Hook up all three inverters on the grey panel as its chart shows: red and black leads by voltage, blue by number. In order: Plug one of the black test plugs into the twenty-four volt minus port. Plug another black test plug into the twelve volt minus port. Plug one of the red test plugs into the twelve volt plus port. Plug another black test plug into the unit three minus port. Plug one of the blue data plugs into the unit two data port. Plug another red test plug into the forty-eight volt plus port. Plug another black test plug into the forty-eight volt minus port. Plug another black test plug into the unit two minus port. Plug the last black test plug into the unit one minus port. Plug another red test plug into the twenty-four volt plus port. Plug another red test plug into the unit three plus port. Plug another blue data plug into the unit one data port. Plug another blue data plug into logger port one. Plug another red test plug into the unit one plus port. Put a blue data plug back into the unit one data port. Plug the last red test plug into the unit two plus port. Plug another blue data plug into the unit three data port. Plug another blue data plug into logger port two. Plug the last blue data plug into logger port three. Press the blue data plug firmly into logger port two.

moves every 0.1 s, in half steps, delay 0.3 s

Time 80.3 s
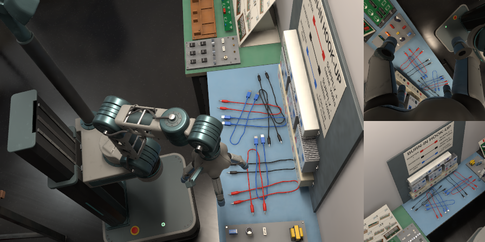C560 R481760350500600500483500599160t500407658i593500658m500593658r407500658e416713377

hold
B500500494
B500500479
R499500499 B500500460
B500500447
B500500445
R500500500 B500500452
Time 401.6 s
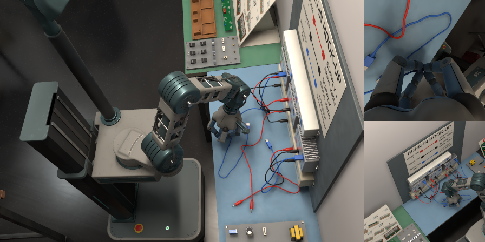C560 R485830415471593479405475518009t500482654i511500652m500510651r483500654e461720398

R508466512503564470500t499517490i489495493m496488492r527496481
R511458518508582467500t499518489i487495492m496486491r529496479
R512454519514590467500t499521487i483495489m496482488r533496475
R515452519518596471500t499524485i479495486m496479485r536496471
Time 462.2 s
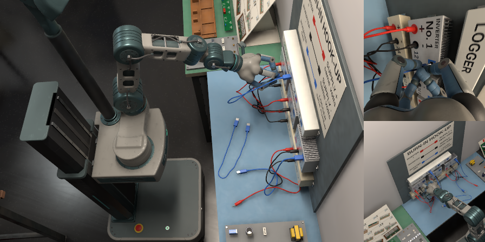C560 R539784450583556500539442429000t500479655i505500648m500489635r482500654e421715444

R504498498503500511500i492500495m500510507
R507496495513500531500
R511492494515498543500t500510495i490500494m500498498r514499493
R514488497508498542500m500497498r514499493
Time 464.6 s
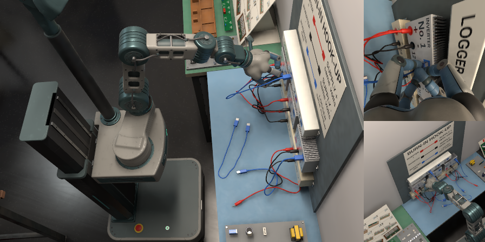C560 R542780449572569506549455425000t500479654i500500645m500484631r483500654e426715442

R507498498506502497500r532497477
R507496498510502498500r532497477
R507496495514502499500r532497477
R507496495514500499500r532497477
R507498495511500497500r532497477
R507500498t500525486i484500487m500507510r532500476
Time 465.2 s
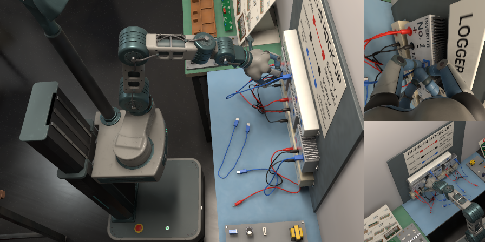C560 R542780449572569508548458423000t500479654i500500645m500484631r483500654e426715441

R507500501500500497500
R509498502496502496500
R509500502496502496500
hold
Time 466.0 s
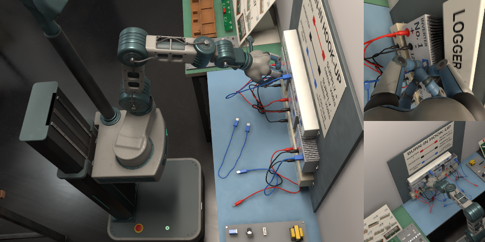C560 R542779448573567510547461421000t500481655i500500646m500484631r487500653e426715440

R504502498510500498500
R504502498517500499500
R506502497520500499500
R506502500518500498500
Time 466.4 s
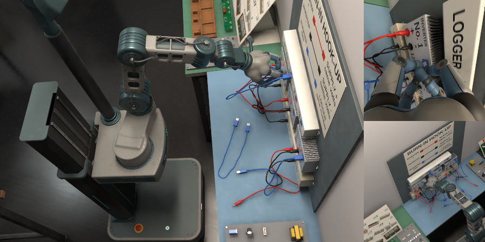C560 R542779448574567511547462420000t500481655i500500646m500484631r488500653e426715440

R506500500513500498500
R507500501507498498500t500527483i482500485m500505508r532500474
hold
R506500503501500499500
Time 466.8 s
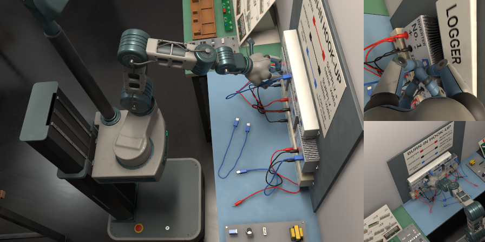C560 R542780448574565519547472416000t500481655i500500646m500484631r488500652e427714438

hold
hold
hold
hold
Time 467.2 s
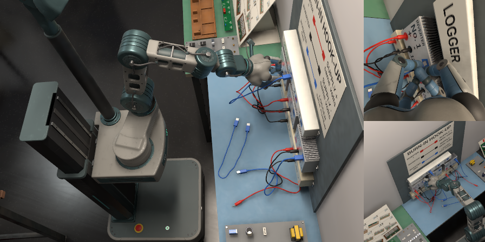C560 R542780447573565521547474416000t500481655i500500646m500484632r488500652e427714438

hold
hold
hold
hold
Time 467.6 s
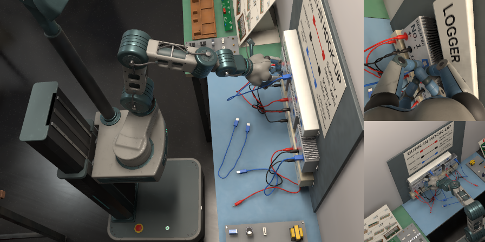C560 R542780447573565521547474416000t500481655i500500646m500484632r488500652e427714438

hold
hold
hold
hold
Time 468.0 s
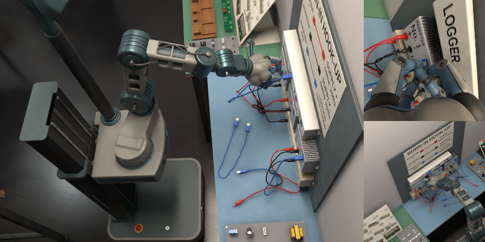C560 R542780447573565521547474416000t500481655i500500646m500484632r488500652e427714438

R504500504
R503500506
R505500507
hold
R505500507
R505500507
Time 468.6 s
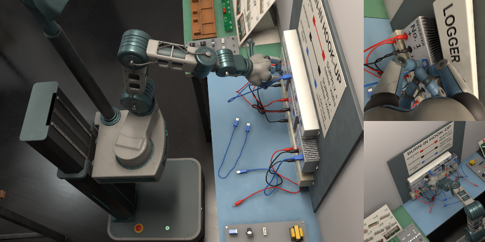C560 R542780447574565520547473416000t500481655i500500646m500484632r488500652e427714438

hold
R504500504
hold
R506500503
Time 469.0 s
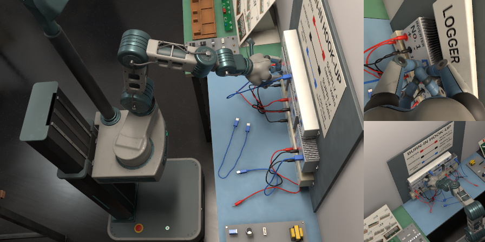C560 R542779448574565521547474416000t500481655i500500646m500484632r488500652e427714438

hold
Rr533500474
hold
hold
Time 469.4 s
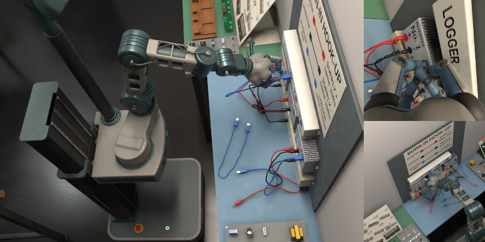C560 R543779448573565521547474416000t500481655i500500646m500484632r488500652e427714438

R503502503506500500500t500528483
R503502503511500499500
R501502501514500499500m500505507
R503500500514500499500i481500484m500504507
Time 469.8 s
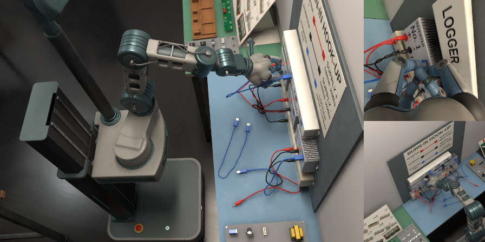C560 R542779448573565521547474416000t500481655i500500646m500484632r488500653e427714438

R504500501510498498500
Rt500529482
R506500503r533500473
R507500504499500499500
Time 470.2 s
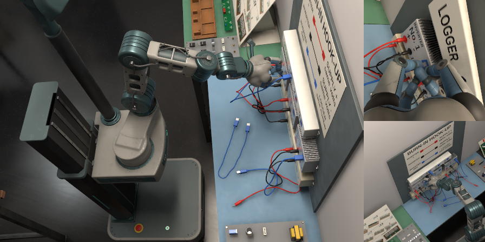C560 R542779448573563526547481413000t500481656i500500646m500484632r489500653e428714436

hold
hold
hold
hold
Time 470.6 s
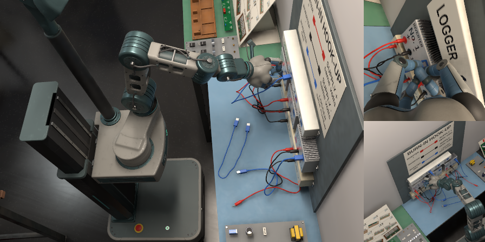C560 R543779448573563527547482414000t500481656i500500646m500484632r489500653e429714436

hold
R506500503504498501500
R504500501507496504500
R504502501510496507500
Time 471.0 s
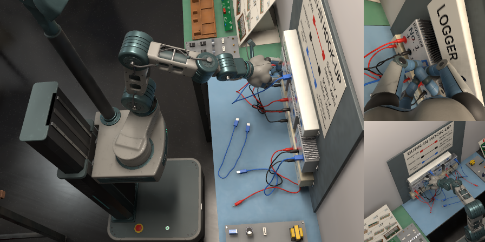C560 R543779448573563526547481414000t500481656i500500646m500484632r489500653e428714436

R504502501512496508500
R504502501510496507500
R506502503507496504500
hold
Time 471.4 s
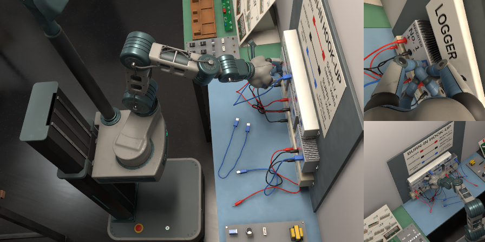C560 R543779447571564530549487414000t500481656i500500646m500484632r489500653e431715434

R507502504
R507502504500498500500
hold
hold
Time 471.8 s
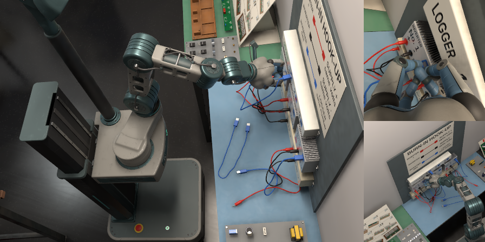C560 R543779447569564533550491414000t500481656i500500646m500484632r489500653e433715434

hold
hold
R506502505
R509502505501498499500
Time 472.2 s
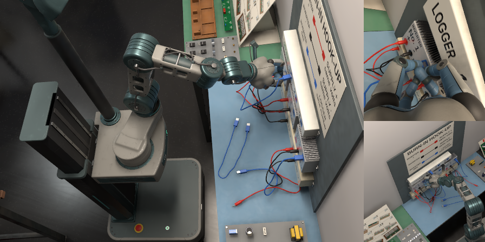C560 R543779447569565533550491414000t500481656i500500646m500483632r489500653e433715434

R510502507
R512502505500500497500
R513502506501500496500
R510502507501500496500
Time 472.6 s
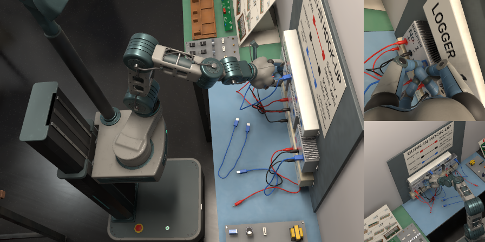C560 R543779447569564533550491414000t500481656i500500646m500483632r489500653e433715434

R512502505501500496500
R513502506501500496500
hold
R512502505500500497500
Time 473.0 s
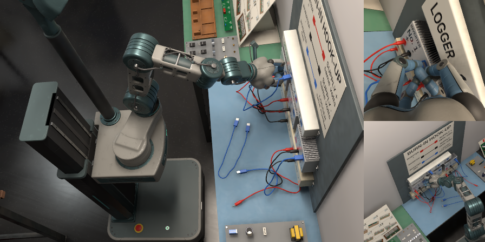C560 R544779447571563532549490413000t500481656i500500646m500483632r489500653e432715434

hold
hold
hold
hold
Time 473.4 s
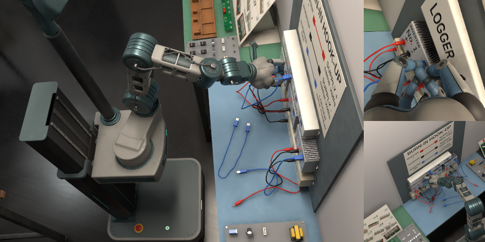C560 R544779447572562531548489413000t500481656i500500646m500483632r489500653e432715434

hold
R513502504
R516502504501502496500
R517504505501504493500
R519504503501504490500
R519504503499504489500
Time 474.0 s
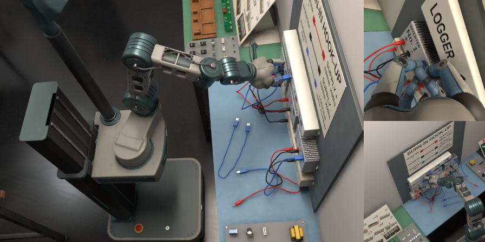C560 R544779447572562532548489413000t500481656i500500646m500483632r489500653e432715434

R517504505499504489500
R517504505
R517504505501502493500
hold
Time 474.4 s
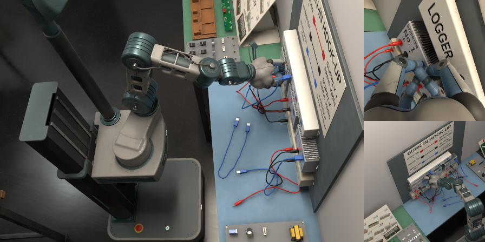C560 R545779447577557529544486411000t500481656i500500646m500483632r489500653e431715435

hold
hold
hold
hold
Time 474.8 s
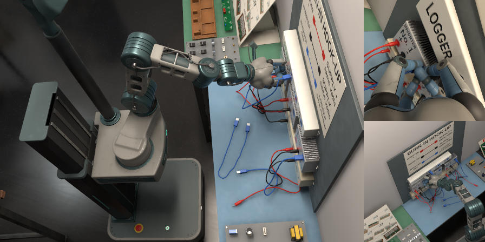C560 R546779447579555528542484411000t500481656i500500646m500483632r489500653e431715435

R507506504
Ri480500483m500503505r533500473
R506504503t500526484i483500487m500506508r530500477
R503502500t500512492i500500499m500521517r513500491
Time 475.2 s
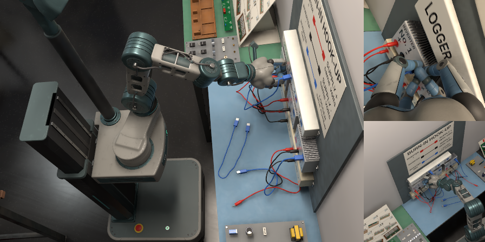C560 R547779447580554528542484411000t500481656i500500647m500484632r489500653e431715435

R500500500499500499500t500495500i522500509m500535523r489500503
R497498500494500495500t500488501i529500510m500543524r480500504
R496496502490500488500t500487502i527500510m500550524r477500505
R501496501484502482500t500487502i526500508m500557522r485500503
R494500500479504478500t500496501i522500507m500543509r495500501
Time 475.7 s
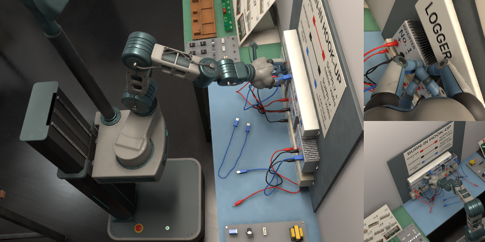C560 R547779447580554527542484411000t500481655i503500648m500487635r489500653e430715435

R484506499475504474500t500501500m500541508
R469518504469504466500t500503499i499500500m500501501r504500499
R447530511461508459500t500512495i478500492m500465490r518500493
R445534512458510459500t500519491i465500483m500449480r529500485
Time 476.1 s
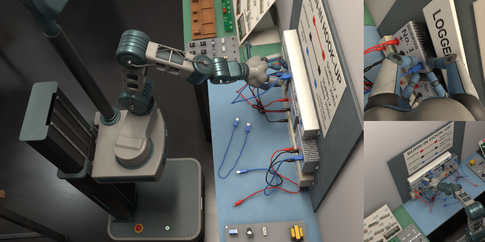C560 R544778448587545520537467413054t500467657i530500657m500540659r469500657e425714438

R462528512463508466500t500526486i459500473m500449469r538500475
R482516508475506477500t500519490i472500481m500468479r527500482
R493508505t500486508i521500511m500517509r480500511
Rt500483509i526500512r476500512
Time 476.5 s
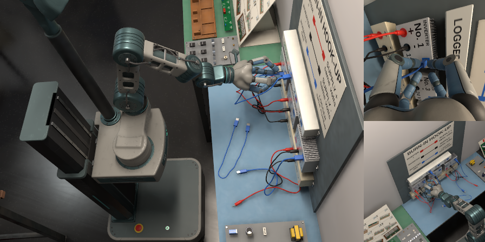C560 R537783449596527508523441423021t500478653i516500652m500519653r483500652e422715442

Rt500481510i529500512r473500512
R500502500500500500500t500494503i511500504r488500504
Rt500501500i499500500r500500499
Rt500504498r505500498
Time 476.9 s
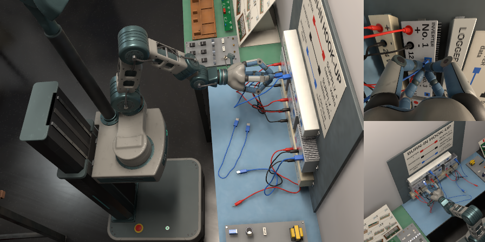C560 R534784450598517503514431429030t500473657i524500657m500522656r476500657e424718445

hold
Rt500502499i498500499
hold
hold
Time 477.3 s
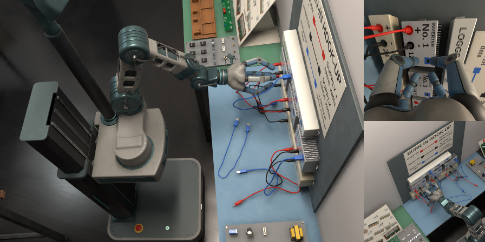C560 R534785450598517503514430430037t500471658i529500658m500527657r471500658e425718445

hold
hold
hold
hold
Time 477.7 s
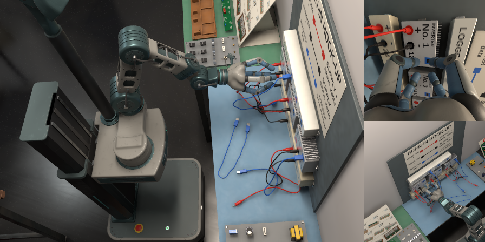C560 R534785450598517503514431430035t500473658i527500657m500527657r472500657e425718445

R496484499
R491466498t500499500i501500500m500501500
R484442499
R481424497m500502500r499500500
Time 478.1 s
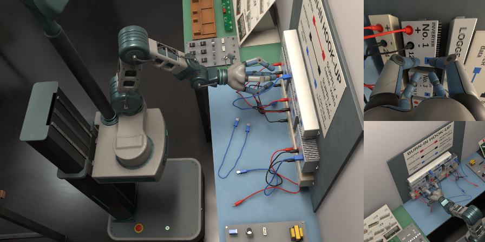C560 R534785450598517503514431430035t500473658i527500657m500527657r472500657e424717445

R481412485t500499500i501500500
R486414471t500499500i501500500
R495424455i501500500m500501500r499500500
R503440446
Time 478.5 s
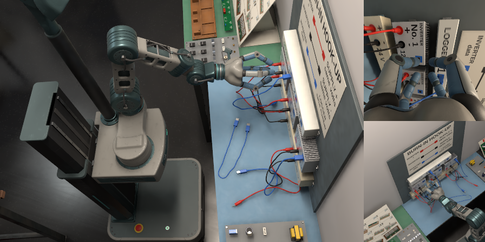C560 R531771449598517503514430430037t500472658i528500657m500528657r472500657e410713442

R511468437
R517496437
R521522454m500499500
R520534472r501500500
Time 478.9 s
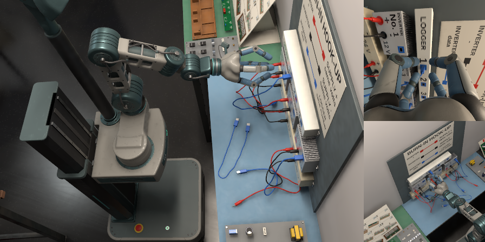C560 R530757440598517503514430430039t500471658i529500658m500529657r471500657e403713441

R515530489
R510522498t500501500i499500500
R507514507t500506498i491500497m500492497r508500497
R506510511t500505500i495500500m500495500r505500500
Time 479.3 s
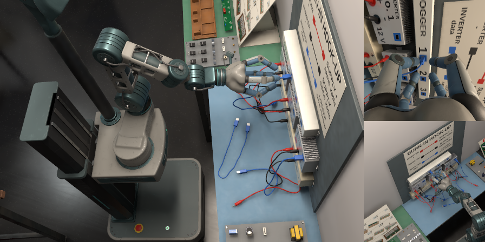C560 R534762431598518503515431430039t500471658i529500658m500529657r471500657e411713440

R505504513t500503499i495500498m500495498r505500498
R503500508t500511496i484500493m500484493r517500493
R503498503t500504501i497500501m500497501r503500501
R504500501
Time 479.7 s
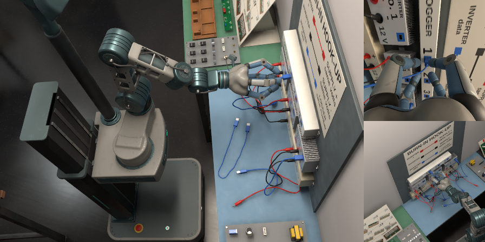C560 R536764433598517503514431430029t500475657i524500656m500524656r476500656e413713439

R503498500t500499503i504500505m500504505r497500504
R503498500t500504501i499500502m500499502r502500502
Rt500506500i496500501m500496501r504500501
R501500499t500506500i494500500m500495500r505500500
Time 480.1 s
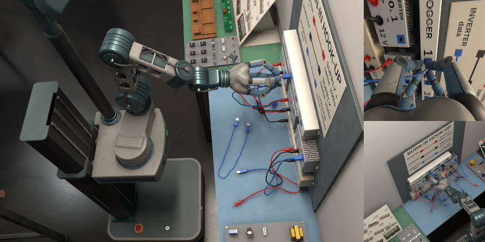C560 R536764433598517503514430430018t500480657i518500656m500518656r481500656e413713439

R501500499t500506500i494500500m500494500r506500500
R501498499t500506499i494500499m500494499r506500499
Rt500506500i494500500m500494500r506500500
R503498500t500506499i499500499m500494499r507500499
